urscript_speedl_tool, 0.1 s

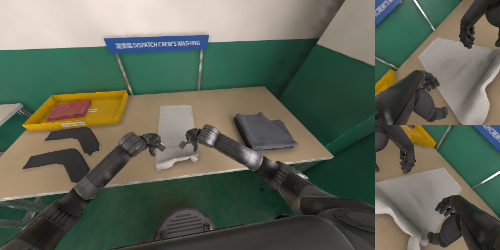R 25 583 378, 0 100 0, -40 0 91, 55, tips 15 12 124, 21 82 125, 4 82 125, -13 82 122, -28 84 109. L -169 583 352, 0 100 0, -15 0 -99, 55, tips 15 -12 124, 21 -82 125, 4 -82 125, -13 -82 121, -28 -84 109. Base. Head -8 48. Camera 654, 0 75 67, 100 0 0

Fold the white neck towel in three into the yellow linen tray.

speedl(in_tool([-0.043, 0.132, -0.012, 0.00, 0.00, 0.14]), a=5) # right
rq_move(109) # right
set_thumb([0.000, 0.000, 0.000]) # right
set_index([0.000, 0.000, 0.000]) # right
set_middle([0.000, 0.000, 0.000]) # right
set_ring([0.000, 0.000, 0.000]) # right
set_little([0.000, 0.000, 0.000]) # right
speedl(in_tool([-0.046, -0.134, -0.010, 0.01, 0.02, -0.10]), a=5) # left
rq_move(108) # left
set_thumb([0.000, 0.000, 0.000]) # left
set_index([0.000, 0.000, 0.000]) # left
set_middle([0.000, 0.000, 0.000]) # left
set_ring([0.000, 0.000, 0.000]) # left
set_little([0.000, 0.000, 0.000]) # left
set_base([0.000, 0.000, 0.00])
set_head([0.00, 0.00])
